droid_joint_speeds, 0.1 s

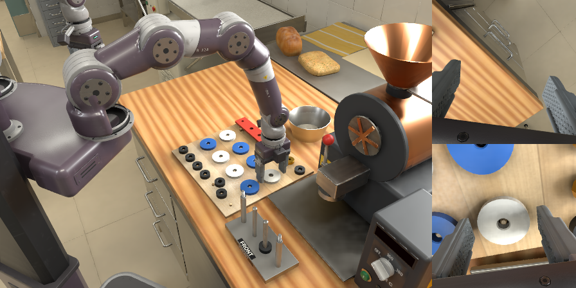R joints 41 72 15 75 1 19 84, 388 -470 31, -1 1 -100, 81 -58 -1, 72. L joints -18 9 18 124 0 29 18, 336 100 315, 0 0 -100, 0 100 0, 94. Torso joints 939. Base. Camera -426 -744 847, 68 38 -63, 44 -89 -7

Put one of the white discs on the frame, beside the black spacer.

[-0.01, 0.02, 0.00, -0.01, 0.00, -0.01, 0.01, 0.23, 0.00, 0.00, 0.00, 0.00, 0.00, 0.00, -0.01, 0.00, 0.000, 0.000, 0.000, 0.00]
